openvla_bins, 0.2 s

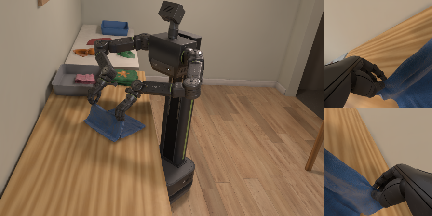R -400 -30 1825, -16 91 39, -67 19 -72, 2, tips 14 37 102, 18 52 106, 3 52 105, -11 45 102, -23 46 92. L -231 58 1690, -16 91 39, 67 -19 72, 0, tips 15 -39 102, 24 -47 105, 4 -49 105, -10 -43 102, -23 -44 92. Base. Camera 964, 10 -89 -46

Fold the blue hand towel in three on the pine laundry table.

130 126 129 128 128 128 0 128 128 128 128 128 128 128 128 128 128 128 128 128 128 128 129 127 129 127 128 128 0 128 128 128 128 128 128 128 128 128 128 128 128 128 128 128 128 128 128
